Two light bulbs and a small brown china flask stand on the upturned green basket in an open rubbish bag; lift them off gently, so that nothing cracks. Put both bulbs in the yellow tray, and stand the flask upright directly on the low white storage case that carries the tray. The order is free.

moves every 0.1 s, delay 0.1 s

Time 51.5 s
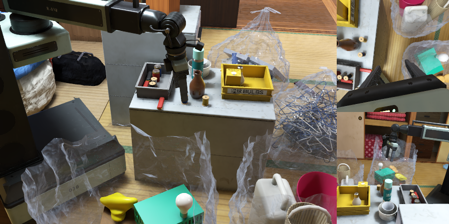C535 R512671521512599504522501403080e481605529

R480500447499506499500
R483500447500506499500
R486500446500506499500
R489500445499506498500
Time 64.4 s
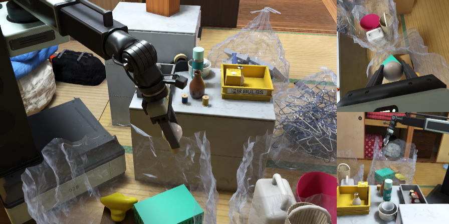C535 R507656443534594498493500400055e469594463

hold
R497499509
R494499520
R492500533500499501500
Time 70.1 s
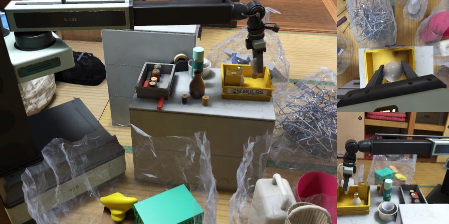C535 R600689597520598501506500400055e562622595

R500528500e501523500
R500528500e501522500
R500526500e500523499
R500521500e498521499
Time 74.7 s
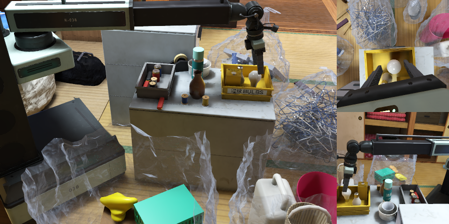C535 R600686597523597501506500400072e560621595

R500471500e499478500
R500472500e499478500
R500475500e501478500
R500481500e503481500
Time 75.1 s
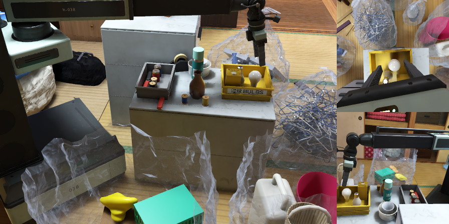C535 R600676597522597501506500400072e560611595

R500490500
hold
hold
hold
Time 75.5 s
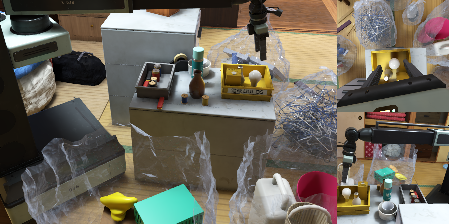C535 R600671597521598501506500400072e561606595

hold
hold
hold
hold
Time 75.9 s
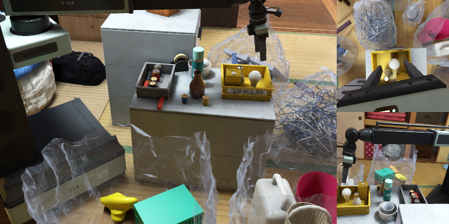C535 R600671597521598501506500400072e561606595

hold
hold
hold
hold
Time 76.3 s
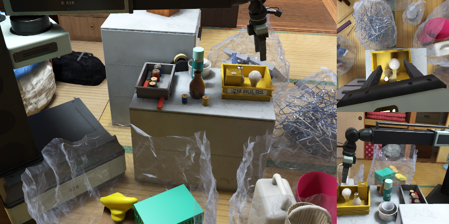C535 R600671597521598501506500400072e561606595

done
